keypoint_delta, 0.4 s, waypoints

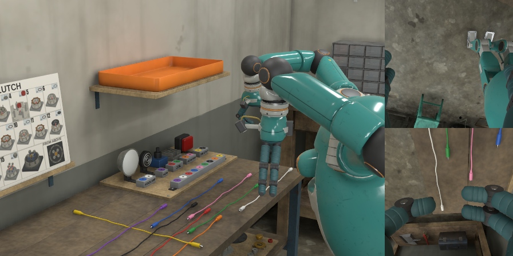R 229 515 1898, 11 98 15, -85 1 53, 27, tips 0 -23 129, 12 21 130, -12 21 130. L 177 427 1145, 0 100 0, 25 0 97, 126, tips 0 75 145, 12 -74 147, -12 -74 147. Base. Camera 752, 0 26 96, 100 0 0

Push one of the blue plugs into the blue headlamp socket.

R413611548495501505501500498t500500500i500500500m500500500 L500500500 B500500500
